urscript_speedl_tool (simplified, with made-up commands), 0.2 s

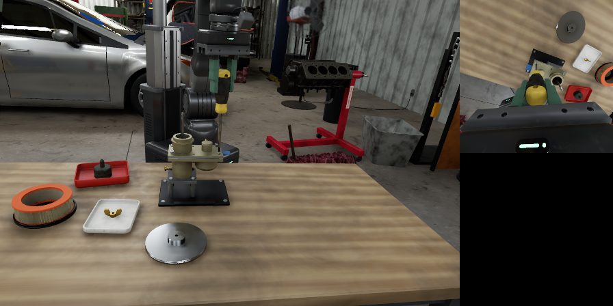R -9 143 731, 1 100 0, -84 0 -54, 32. Base. Camera 439, 3 39 92, 100 -7 0

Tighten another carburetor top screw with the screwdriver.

speedl(in_tool([0.000, -0.008, 0.000, 0.00, 0.01, 2.13]), a=5)
rq_move(204)
set_base([0.000, 0.000, 0.00])
